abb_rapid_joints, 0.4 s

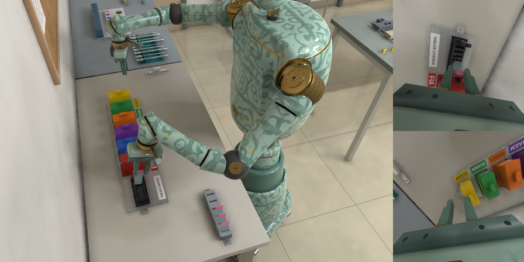R joints 74 50 -62 81 116 -121 83, 535 -360 180, 0 0 -100, 26 97 0, 24. L joints 51 18 -39 86 75 -125 -10, 567 165 113, 26 2 -97, 97 0 26, 25. Torso joints 368. Base. Camera 591 909 1039, -21 -67 -71, -96 29 0
T_ROB_R: MoveAbsJ [73.5,49.6,-62.2,80.6,115.8,-121.1,82.9], vmax, fine, tool0;
T_ROB_R: g_MoveTo 24.1;
T_ROB_L: MoveAbsJ [50.6,17.6,-39.4,86.2,74.6,-124.7,-10.4], vmax, fine, tool0;
T_ROB_L: g_MoveTo 25.4;
Set_torso [368.1];
Set_base [0.0,0.0,0.0];

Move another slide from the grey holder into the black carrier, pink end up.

T_ROB_L: MoveAbsJ [49.8,17.9,-39.5,85.4,73.5,-122.4,-12.5], vmax, fine, tool0;
T_ROB_L: g_MoveTo 22.4;
Set_base [-0.1,0.2,0.0];
